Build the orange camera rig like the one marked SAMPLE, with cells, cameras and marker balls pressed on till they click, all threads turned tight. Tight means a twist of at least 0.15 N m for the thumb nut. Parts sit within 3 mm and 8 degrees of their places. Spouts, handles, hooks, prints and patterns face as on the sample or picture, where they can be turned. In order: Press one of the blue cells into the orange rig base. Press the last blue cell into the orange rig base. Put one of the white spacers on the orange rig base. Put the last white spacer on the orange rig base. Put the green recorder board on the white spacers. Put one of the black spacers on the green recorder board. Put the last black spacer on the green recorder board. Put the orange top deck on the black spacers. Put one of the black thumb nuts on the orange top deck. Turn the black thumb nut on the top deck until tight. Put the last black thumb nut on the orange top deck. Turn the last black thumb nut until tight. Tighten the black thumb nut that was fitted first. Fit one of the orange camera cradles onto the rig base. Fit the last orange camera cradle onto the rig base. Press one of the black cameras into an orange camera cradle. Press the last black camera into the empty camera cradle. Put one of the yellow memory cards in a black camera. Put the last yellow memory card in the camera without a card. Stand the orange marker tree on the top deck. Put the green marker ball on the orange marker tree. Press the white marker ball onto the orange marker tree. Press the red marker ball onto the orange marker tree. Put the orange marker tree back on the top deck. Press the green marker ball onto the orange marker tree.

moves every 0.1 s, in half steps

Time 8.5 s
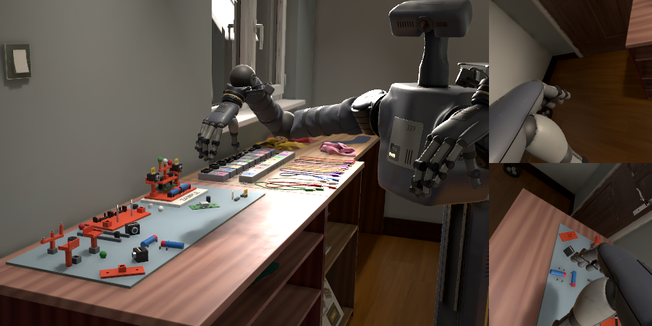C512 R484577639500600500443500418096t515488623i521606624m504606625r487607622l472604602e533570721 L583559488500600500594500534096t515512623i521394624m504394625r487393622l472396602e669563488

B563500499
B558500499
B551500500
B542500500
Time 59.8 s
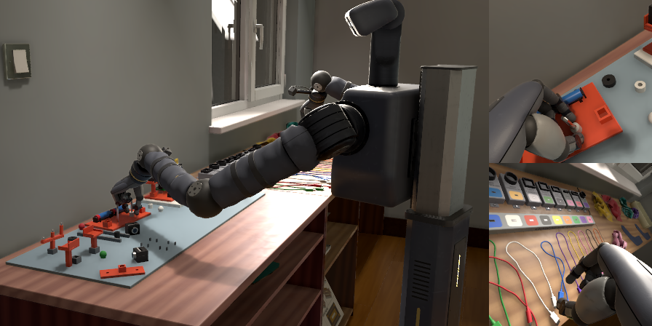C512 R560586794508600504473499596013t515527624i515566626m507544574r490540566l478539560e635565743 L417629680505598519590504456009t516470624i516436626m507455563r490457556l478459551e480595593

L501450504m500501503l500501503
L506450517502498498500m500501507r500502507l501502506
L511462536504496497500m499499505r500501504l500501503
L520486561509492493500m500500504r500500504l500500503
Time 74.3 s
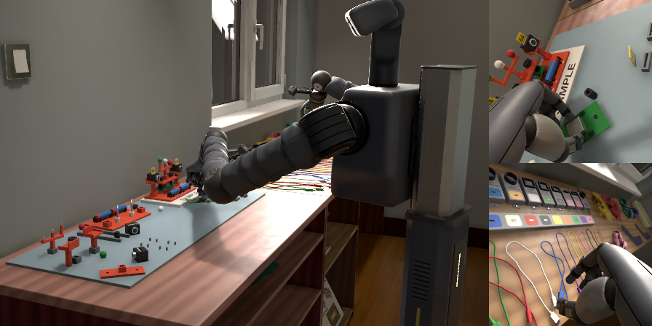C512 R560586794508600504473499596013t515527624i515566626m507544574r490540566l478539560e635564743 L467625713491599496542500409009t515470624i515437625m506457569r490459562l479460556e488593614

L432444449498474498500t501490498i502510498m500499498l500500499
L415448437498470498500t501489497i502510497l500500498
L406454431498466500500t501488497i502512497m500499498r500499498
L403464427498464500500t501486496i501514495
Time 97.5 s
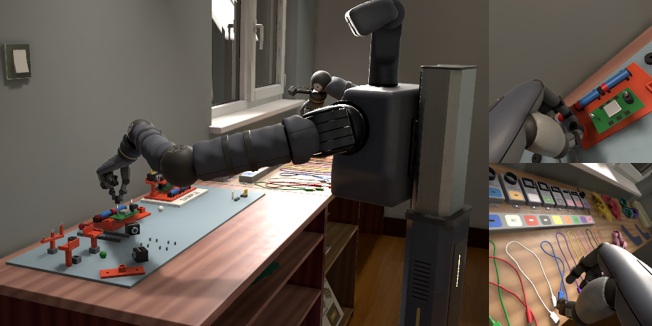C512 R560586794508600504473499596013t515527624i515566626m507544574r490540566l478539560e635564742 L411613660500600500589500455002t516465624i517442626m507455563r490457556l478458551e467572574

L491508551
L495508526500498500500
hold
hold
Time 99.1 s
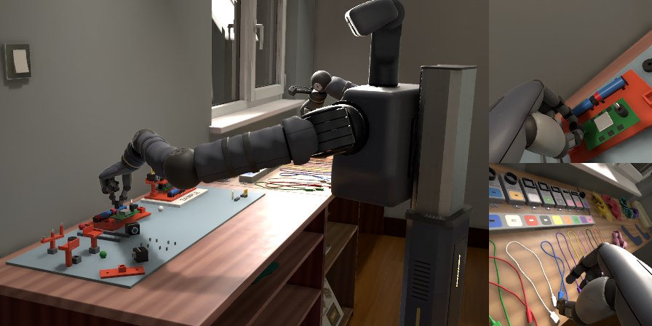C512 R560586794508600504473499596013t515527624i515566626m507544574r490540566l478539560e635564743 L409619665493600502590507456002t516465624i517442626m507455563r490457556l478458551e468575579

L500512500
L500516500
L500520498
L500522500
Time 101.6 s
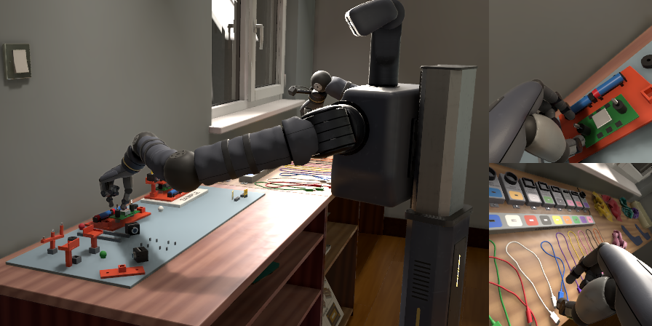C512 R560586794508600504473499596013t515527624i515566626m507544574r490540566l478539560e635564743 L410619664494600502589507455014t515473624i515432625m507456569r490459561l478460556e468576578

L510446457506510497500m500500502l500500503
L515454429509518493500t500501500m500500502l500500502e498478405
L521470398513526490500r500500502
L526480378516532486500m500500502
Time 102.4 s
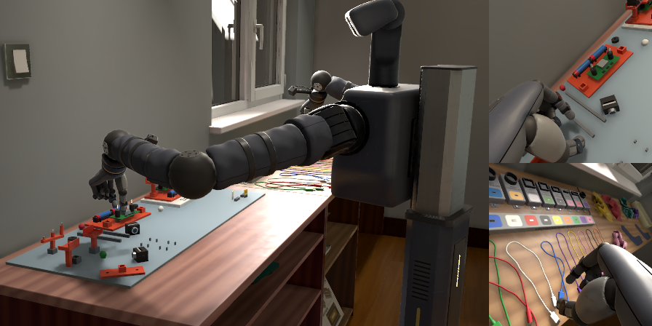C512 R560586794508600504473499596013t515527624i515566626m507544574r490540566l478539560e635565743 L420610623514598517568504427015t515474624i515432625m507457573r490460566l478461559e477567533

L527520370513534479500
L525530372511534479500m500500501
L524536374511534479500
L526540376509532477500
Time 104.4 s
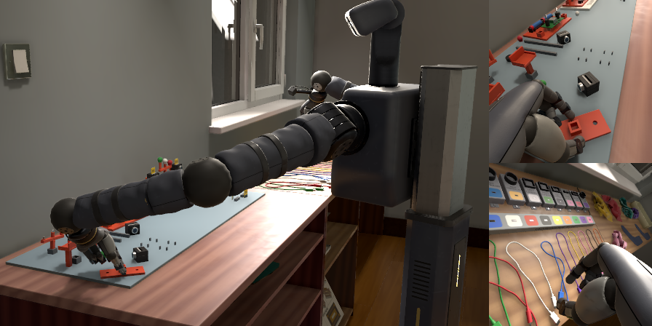C512 R560586794508600504473499596013t515527624i515566626m507544574r490540566l478539560e635564743 L431632575548587516531500405015t515474624i515432625m506457574r490460566l478461559e485568523

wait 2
Lt500497500i500504500
Lt500496500i500505500
Li500505500
Lt499500500i500502499
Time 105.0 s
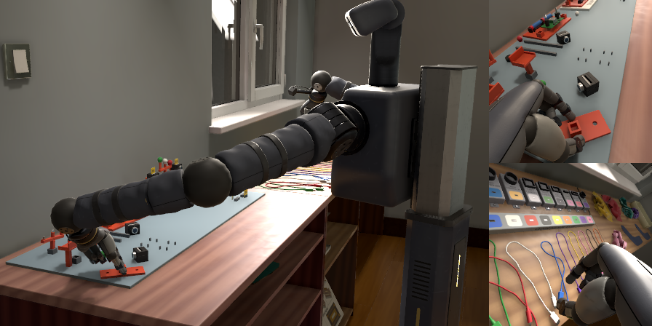C512 R560586794508600504473499596013t515527624i515566626m507544574r490540566l478539560e635564742 L432632575548587516531500405012t515473624i515434626m506457574r490460566l478461559e485568523

Lt500493498i501509497m500500499r500500499
Lt501485496i502516495m500500497r500500497l501500497
Lt502480494i503520493
Lm500500497r500500497
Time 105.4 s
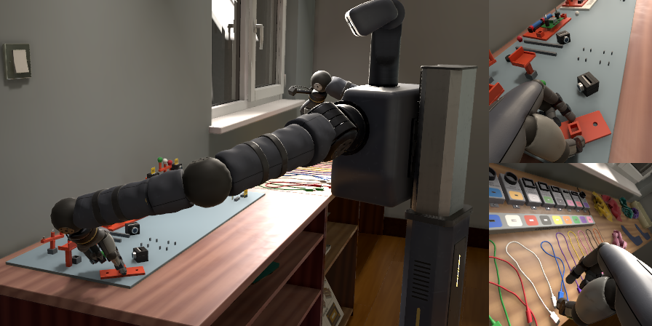C512 R560586794508600504473499596013t515527624i515566626m507544574r490540566l478539560e635564742 L432632575548587515531500405013t515474624i515435625m506457572r490460563l479460557e485568523

Lm500500497r500500497l500500498
Lm500500497l500500498
Lm500500497r500500497l500499498
Ll500500498
Lt501485496i502514496m500501500r500499500l501500500
Lt500494499i500504499m500501503r500500502l501501504
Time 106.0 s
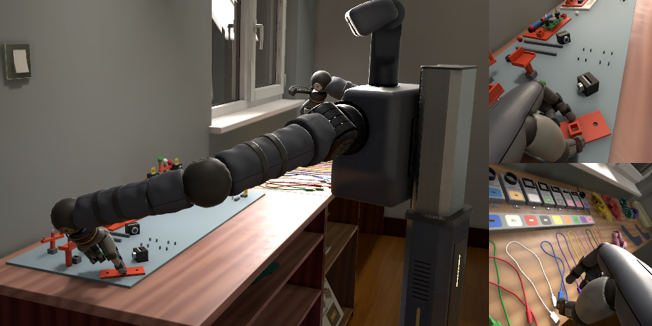C512 R560586794508600504473499596013t515527624i515566626m507544574r490540566l478539560e635564742 L432632575548587515531500405013t515474624i516435625m506457568r490460560l479460554e485568523

L500498498t500501500i499497500m500500505r499499505l500501504
L501496496i499496500
Lm500499504r500499503l500500502
Lr500500502l500500502
hold
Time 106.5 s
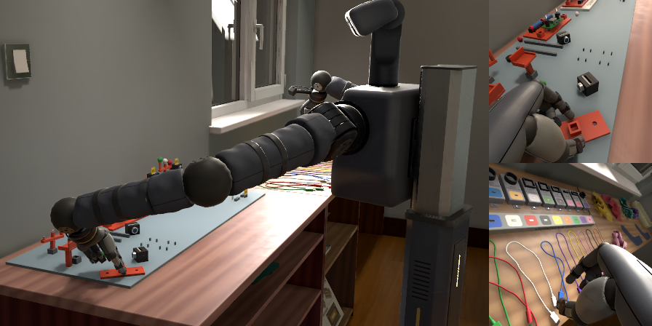C512 R560586794508600504473499596013t515527624i515566626m507544574r490540566l478539560e635564742 L432631574548587516531500405015t515474624i515431625m506457573r490459565l479461558e485568522

Li500501500
Lt500495500i500505500
hold
Lt500495500i500506500
Lt500496500i501506500
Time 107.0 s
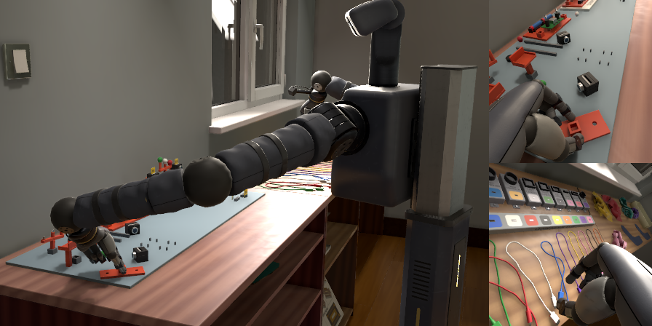C512 R560586794508600504473499596013t515527624i515566626m507544574r490540566l478539560e635564742 L432631574548587516531500405009t515470624i515436626m506457574r490459566l478461559e485568522

Lt500496500i501506500
Lt500496500i501506500
Lt500497499i500504499
Lt501490497i502511496m500500498r500500498l501500498
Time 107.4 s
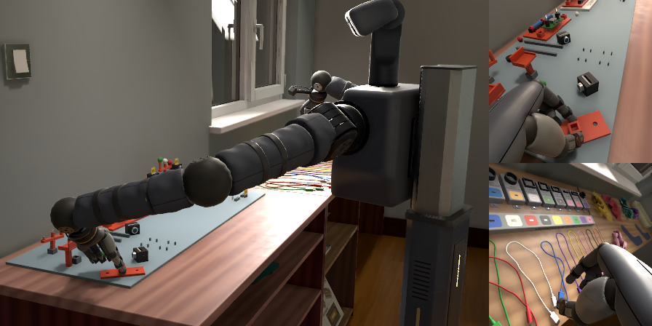C512 R560586794508600504473499596013t515527624i515566626m507544574r490540566l478539560e635564742 L432631574548587516531500405005t515468625i516440626m506456574r490459566l478461559e485568522

Lt502482494i503517493m500500497r500500497
Lt502480492i503519492l501499497
Lt502479493m500500497r500500497
Li503519493m500500497r500500497l501499498
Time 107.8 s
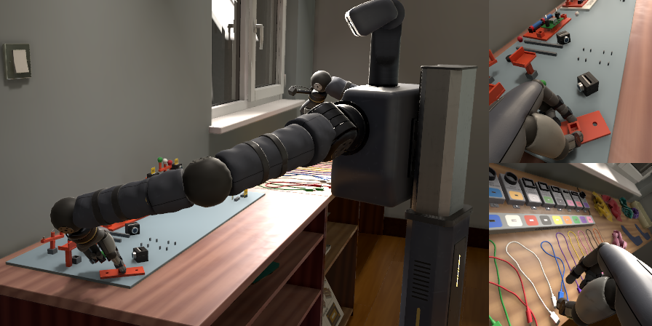C512 R560586794508600504473499596013t515527624i515566626m507544574r490540566l478539560e635564742 L432632574548587516531500405003t515467624i516441625m506456571r490459562l479460556e485568522

Lm500500497l500500498
Lm500500497r500500497l500500498
hold
L500498500i504520492m500500497r500499497l500499498
L500490500
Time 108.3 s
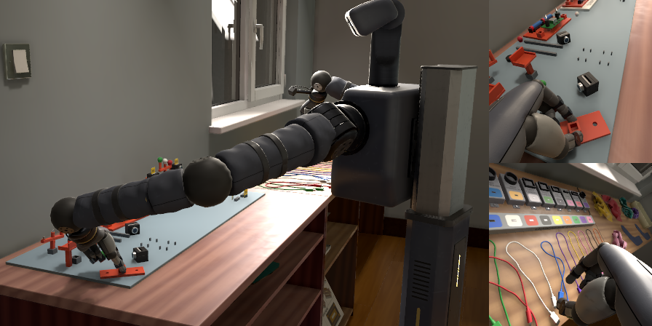C512 R560586794508600504473499596013t515527624i515566626m507544574r490540566l478539560e635564742 L432631574548587516531500405003t515467624i516441626m507456567r490459559l479460554e485568522

L500478500m500500497r500499498l500499498
L499460504
L498444512500496500500
L494436531500492500500t505481493m500499498r500499499l500499499
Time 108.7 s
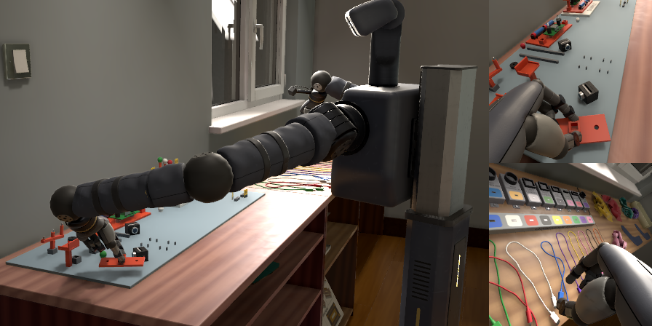C512 R560586794508600504473499596013t515527624i515566626m507544574r490540566l478539560e635564742 L431624575547587516532500405003t514466624i519441626m507456564r490458557l478459552e486565521

L489436553500486500500
L485442581500480500500
L483448599500476500500
L480450610502474500500
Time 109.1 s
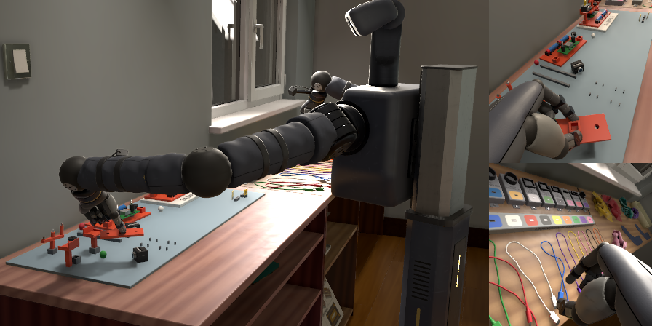C512 R560586794508600504473499596013t515527624i515566626m507544574r490540566l478539560e635564743 L429613588545587521542500409003t514466624i519440626m507455563r490458556l478458551e485563522

L479450614502472500500t506481493
L479454614500472500500
L479462614500472500500e470508546
L479476616502472500500e469508552
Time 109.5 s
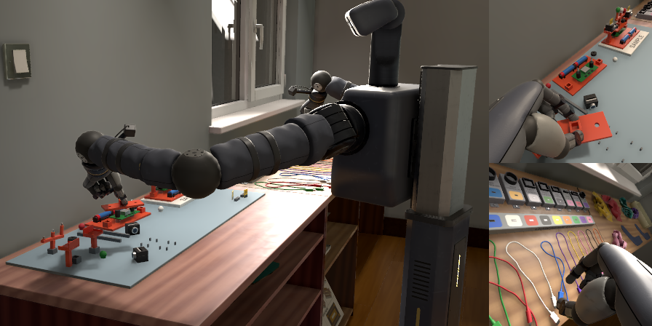C512 R560586794508600504473499596013t515527624i515566626m507544574r490540566l478539560e635564743 L424602616540587530561500421003t517466624i519440626m507455563r490458556l478458551e479566530

L481492616502470500500
L481512616500470500500
L479526616500470502500
L479534618500470502500
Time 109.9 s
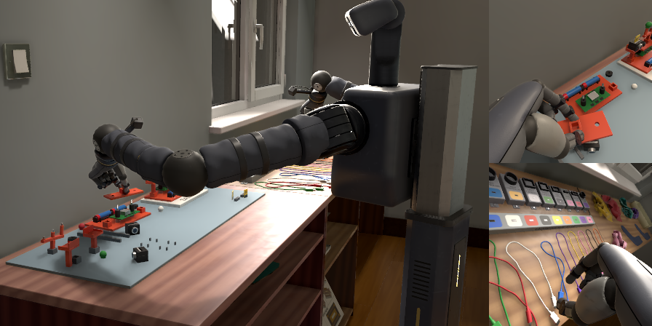C512 R560586794508600504473499596013t515527624i515566626m507544574r490540566l478539560e635564742 L419603641532587538577500436004t517466624i519440626m507455563r490458556l478458551e472569545

L481536616500470500500
L482540611500472500500
L483540599500474502500
L486538577500480502500e493510570
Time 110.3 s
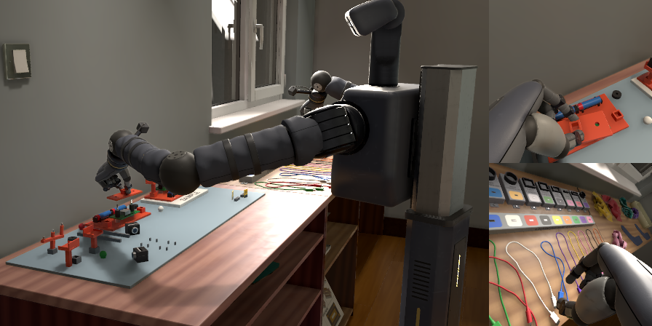C512 R560586794508600504473499596013t515527624i515566626m507544574r490540566l478539560e635564742 L415609662525586544587500450004t517466624i519440626m507455563r490458556l478458551e468574564

L489532551500486500500
L493520523500492500500
L499508508t504481493
L500502498
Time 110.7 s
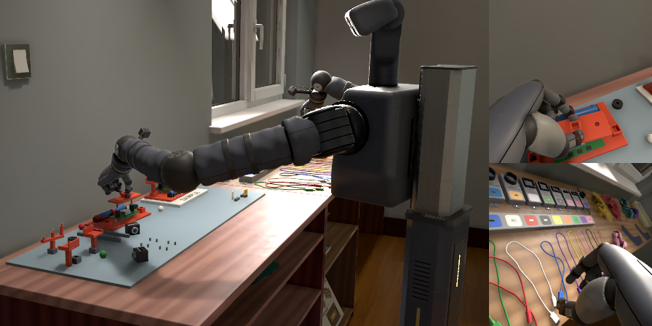C512 R560586794508600504473499596013t515527624i515566626m507544574r490540566l478539560e635565743 L413615672521586546591501458004t517466624i519440626m507455563r490458556l478458551e468575571

hold
hold
hold
L498500498498498502500
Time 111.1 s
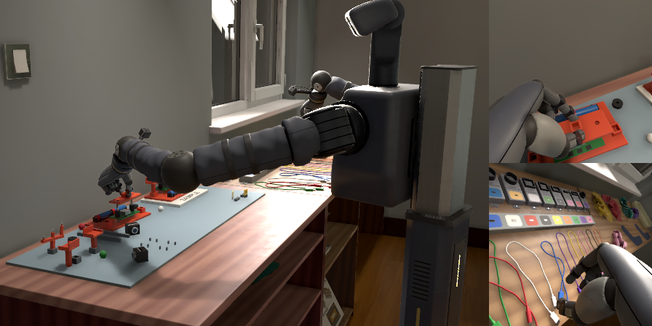C512 R560586794508600504473499596013t515527624i515566626m507544574r490540566l478539560e635565743 L413615672521587546591501458004t519466624i519440626m507455563r490458556l478458551e468575571

L498500498496498503500
L498500498495496505500
L500500498493496505500
hold
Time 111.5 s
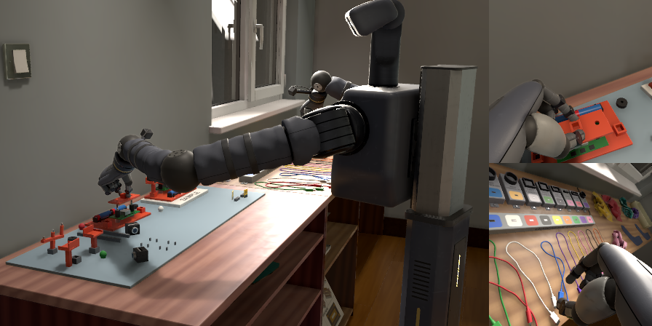C512 R560586794508600504473499596013t515527624i515566626m507544574r490540566l478539560e635565743 L413615671517589543592502460004t519466624i519440626m507455563r490458556l478458551e468574571

hold
hold
L500500500
L500502500500502502500
L500506500
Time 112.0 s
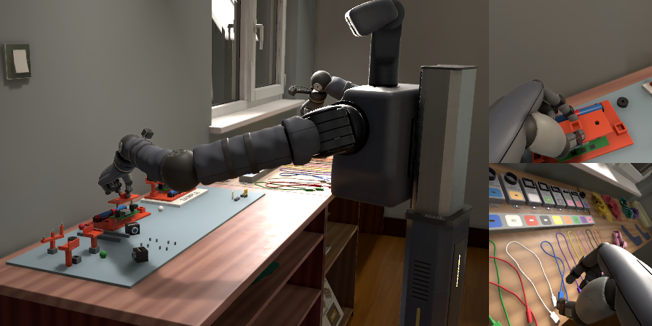C512 R560586794508600504473499596013t515527624i515566626m507544574r490540566l478539560e635565743 L413615672516589542591503460004t519466624i519440626m507455563r490458556l478458551e468574571

L500510500
L500510500
L500510500
L500510500
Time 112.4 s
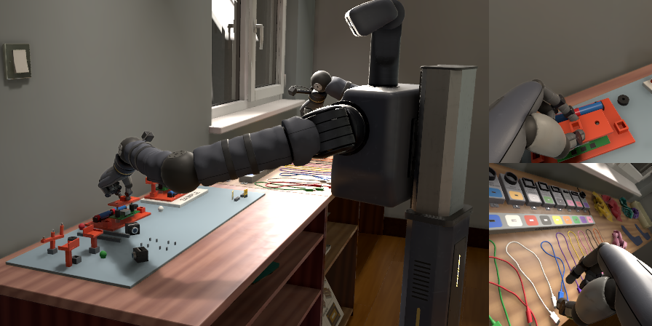C512 R560586794508600504473499596013t515527624i515566626m507544574r490540566l478539560e635565743 L413617671516589542591503459004t519466624i519440626m507455563r490458556l478458551e468575571

L500510500
L500512500
L502512500
L500510498
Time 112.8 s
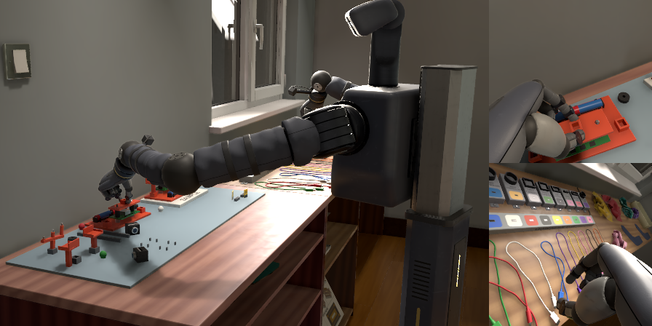C512 R560586794508600504473499596013t515527624i515566626m507544574r490540566l478539560e635565743 L413620672516589542591503459004t519466624i519440626m507455563r490458556l478458551e468576572

L500510498
L500508500
hold
hold
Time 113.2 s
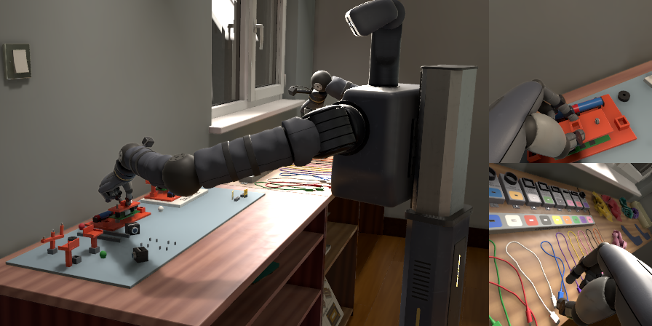C512 R560586794508600504473499596013t515527624i515566626m507544574r490540566l478539560e635565743 L413621672516589542591503459004t519466624i519440626m507455563r490458556l478458551e469577572

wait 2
L500502500t501490497i499512496
L500500500t499500500i500501500
Lt500502500i500498500
Lt501502500i501497500
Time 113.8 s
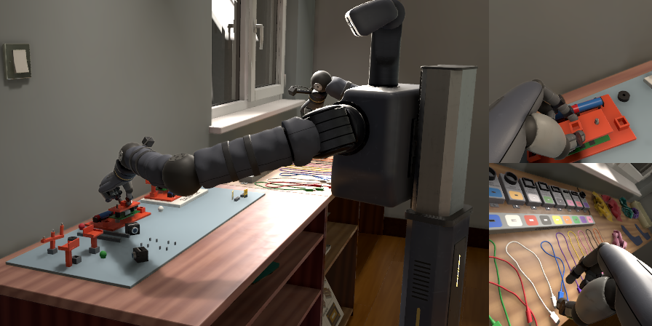C512 R560586794508600504473499596013t515527624i515566626m507544574r490540566l478539560e635565743 L413621672516589542591503459006t518468625i518440626m507455563r490458556l478458551e469577572

Lt501503500i501496500
L500498500t499504500i499495500m500501503r500501502l500501501
L500490500t497505500i498497500m500501507r500503503l501502505
L498480498t496503500i497499499m500502507r500502506l500501503
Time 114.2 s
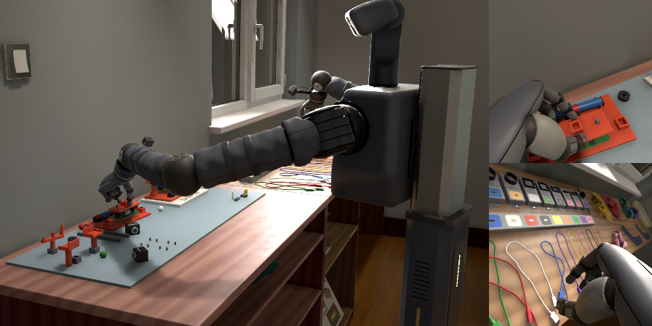C512 R560586794508600504473499596013t515527624i515566626m507544574r490540566l478539560e635565743 L413620672516589542591503459012t518472624i518434626m507456565r490459558l478459552e468576572

L495466491498502502500t497500500m500501507r500501504l501501506
L492456483494504503500i498500500m500500505r500500503l501501504
L482454467487508504500i499500500r500500502
L472462448483514508500i499500500r500500502l500500502
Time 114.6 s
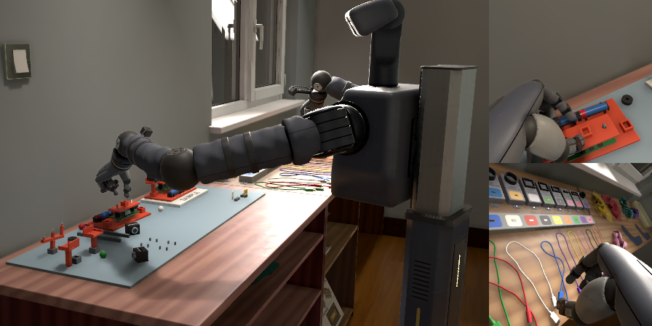C512 R560586794508600504473499596013t515527624i515566626m507544574r490540566l478539560e635565743 L411613669515591539590503457012t515473624i516434626m507457572r490460562l479460558e467572570

L461476428476520511500m500500501r500500502l500500502
L456488418474522515500r500500502e495470477
L453504411472522516500r500500502
L453518411472524516500
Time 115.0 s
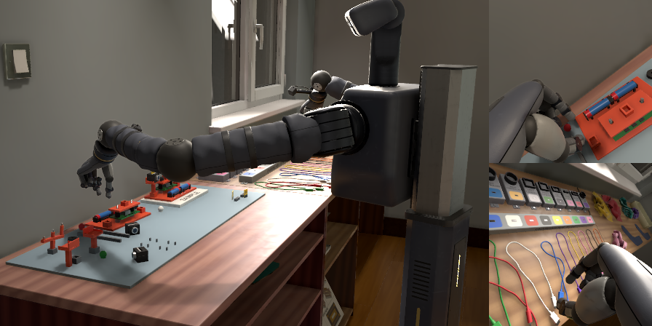C512 R560586794508600504473499596013t515527624i515566626m507544574r490540566l478539560e635564742 L401610650510598518582502443012t515472624i515434625m507457574r490460565l479461560e467567565

L455536413473524519500
L457548414475524521500
L462558422477520519500
L468558437482516516500
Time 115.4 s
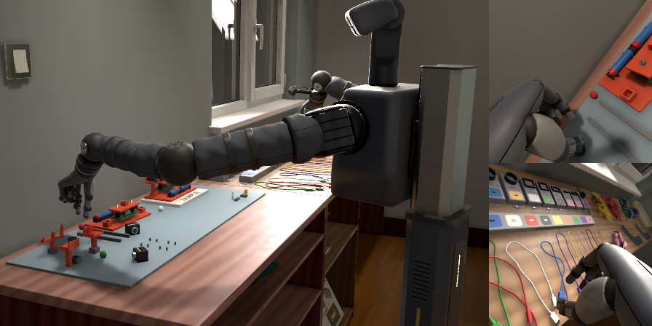C512 R560586794508600504473499596013t515527624i515566626m507544574r490540566l478539560e635564742 L392619632498600499571501430012t515472624i515434625m507457574r490460566l479461560e468568560

L479552459489512511500
L489540476493508505500
L495524491
L498508498500500502500
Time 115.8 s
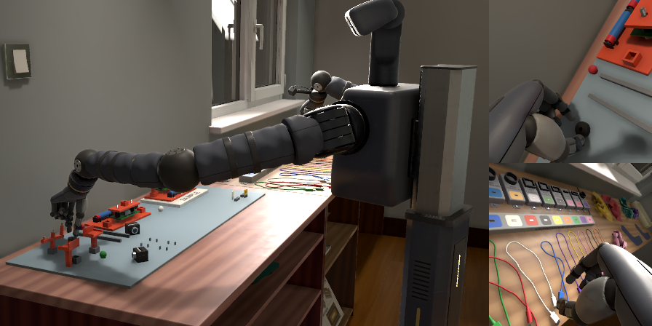C512 R560586794508600504473499596013t515527624i515566626m507544574r490540566l478539560e635564742 L389628625493599493567500425012t515472624i515434625m507457574r490460566l479461560e468571560

hold
hold
L500502500t500504500i500496500
L500506500t500505500i500495500
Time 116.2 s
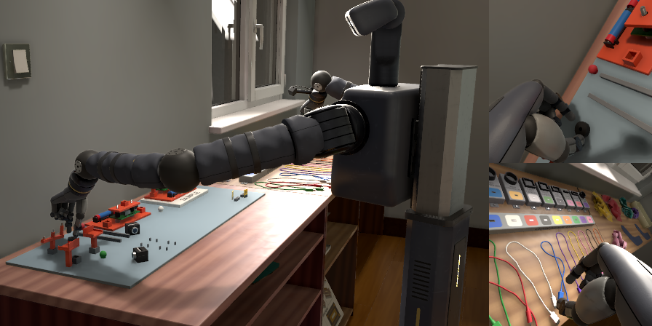C512 R560586794508600504473499596013t515527624i515566626m507544574r490540566l478539560e635564742 L388628625492599493567500426013t515473625i515434625m507457574r490460566l479461560e469572560

hold
L500502500
L500508500
L500516500
